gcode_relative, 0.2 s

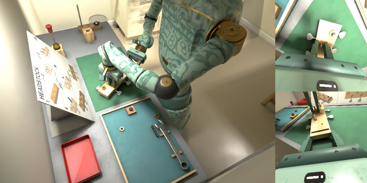R 353 -64 25, 79 51 -34, 54 -84 0, 63. L 483 35 51, 0 1 -100, 54 -84 -1, 18. Base. Camera 642 603 751, -29 -54 -79, -90 42 5

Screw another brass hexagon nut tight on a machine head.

T1 G91 G1 X0.0 Y0.0 Z0.0 A0.0 B0.0 C0.0 S52.9
T2 G91 G1 X-0.6 Y0.3 Z-0.1 A0.2 B-0.2 C-23.9 S0.1
